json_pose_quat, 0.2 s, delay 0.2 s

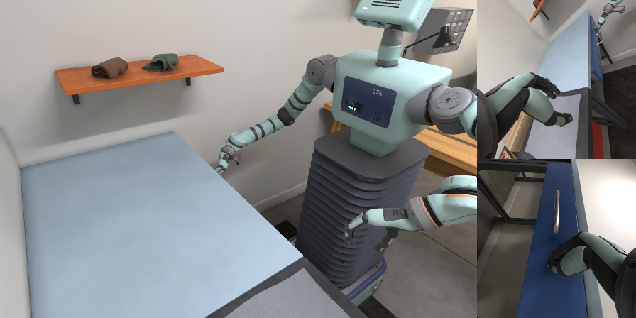R 509 -346 711, 77 -13 -63, 41 85 33, 0, tips 14 34 103, 18 43 105, 4 34 100. L 511 317 954, 9 -11 -99, -61 78 -14, 43, tips 13 -11 104, 18 -68 105, 3 -67 105. Base. Camera 981 498 1414, -50 -68 -53, -82 57 3
{"right": {"position": [0.509, -0.346, 0.711], "rotation": [0.428, 0.268, 0.861, 0.057], "gripper": 0.000, "thumb": [0.014, 0.034, 0.103], "index": [0.018, 0.043, 0.105], "middle": [0.004, 0.034, 0.100]}, "left": {"position": [0.511, 0.317, 0.954], "rotation": [0.023, -0.322, 0.944, -0.064], "gripper": 0.043, "thumb": [0.013, -0.011, 0.104], "index": [0.018, -0.068, 0.105], "middle": [0.003, -0.067, 0.105]}, "base": [0.000, 0.000, 0.000]}

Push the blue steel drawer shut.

{"right": {"position": [0.528, -0.348, 0.711], "rotation": [0.427, 0.271, 0.861, 0.057], "thumb": [0.014, 0.036, 0.102], "index": [0.018, 0.042, 0.105], "middle": [0.002, 0.043, 0.105]}, "left": {"position": [0.512, 0.317, 0.953], "rotation": [0.022, -0.322, 0.944, -0.064], "thumb": [0.013, -0.012, 0.104], "index": [0.018, -0.067, 0.105]}}
